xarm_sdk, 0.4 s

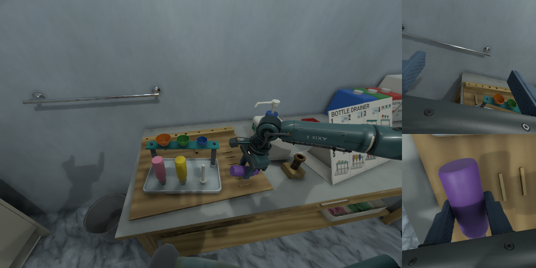R 431 -254 77, 8 15 -99, 100 -3 8, 38. L 323 314 525, 98 -11 -17, -10 -99 7, 110. Base. Head -12 36. Camera 115 -18 513, 79 -17 -59, -21 -98 0
right.set_servo_cartesian([431.3, -254.3, 76.5, 175.4, -8.6, 88.9])
right.set_gripper_position(295)
left.set_servo_cartesian([322.5, 314.4, 525.3, 158.6, -79.7, 15.5])
left.set_gripper_position(850)
base.move(0.0, 0.0, 0.0)
head.move(-11.9, 36.1)

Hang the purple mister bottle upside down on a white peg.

right.set_servo_cartesian([433.2, -234.5, 91.0, 170.9, -24.4, 86.7])
right.set_gripper_position(273)
left.set_servo_cartesian([322.5, 314.5, 525.3, 158.5, -79.7, 15.5])
